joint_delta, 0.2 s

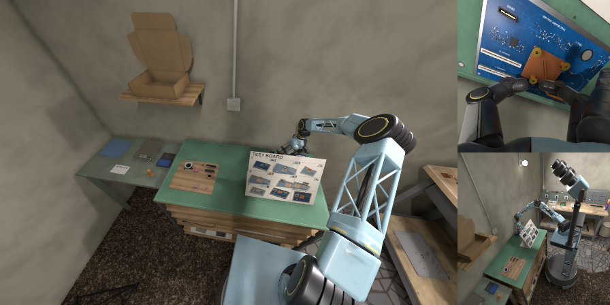R joints 23 65 35 74 -38 53 -100, 867 -39 879, -2 5 -100, -48 87 5, 19, tips 0 -22 158, 30 123 159, 0 20 161, -30 123 158. Torso joints 591. Base. Head 15 48. Camera 17 224 1741, 65 17 -74, 26 -97 0

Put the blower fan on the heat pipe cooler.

R502490503502504508498500t500500500i500502498m500500500r500501499
